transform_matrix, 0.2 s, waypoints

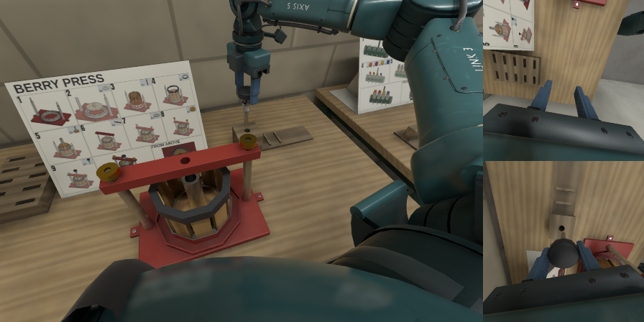R 539 -291 200, 0 0 -100, -99 -16 0, 51. L 460 308 289, 1 -1 -100, -97 25 -1, 44. Base. Head -28 47. Camera 99 -38 484, 60 -32 -74, -47 -88 0
right matrix: 0.156 -0.988 0.001 0.539 -0.988 -0.156 -0.001 -0.291 0.001 -0.001 -1.000 0.200; gripper: 0.051
left matrix: -0.252 -0.968 0.005 0.460 -0.968 0.252 -0.006 0.308 0.005 -0.006 -1.000 0.289; gripper: 0.044
base: 0.000 0.000 0.000
head: -0.494 0.826

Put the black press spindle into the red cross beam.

right matrix: 0.422 -0.906 0.002 0.518 -0.906 -0.422 -0.001 -0.259 0.001 -0.001 -1.000 0.240; gripper: 0.038
left matrix: -0.252 -0.968 0.005 0.460 -0.968 0.252 -0.007 0.308 0.005 -0.007 -1.000 0.289
